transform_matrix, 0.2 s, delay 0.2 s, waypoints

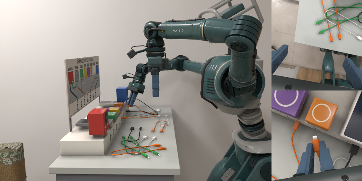R 522 -243 90, 33 24 -91, 58 -82 0, 12. L 362 319 245, 0 0 -100, 0 -100 0, 110. Base. Camera 334 1325 392, 10 -98 -14, -100 -10 -3
right matrix: 0.745 0.577 0.335 0.522 0.525 -0.817 0.238 -0.243 0.411 -0.002 -0.912 0.090; gripper: 0.012
left matrix: 1.000 0.002 0.001 0.362 0.002 -1.000 0.000 0.319 0.001 0.000 -1.000 0.245; gripper: 0.110
base: 0.000 0.000 0.000

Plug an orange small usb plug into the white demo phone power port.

right matrix: 0.897 0.183 0.403 0.527 0.166 -0.983 0.077 -0.285 0.410 -0.002 -0.912 0.095; gripper: 0.000
left matrix: 1.000 0.002 0.000 0.362 0.002 -1.000 0.000 0.319 0.000 0.000 -1.000 0.244
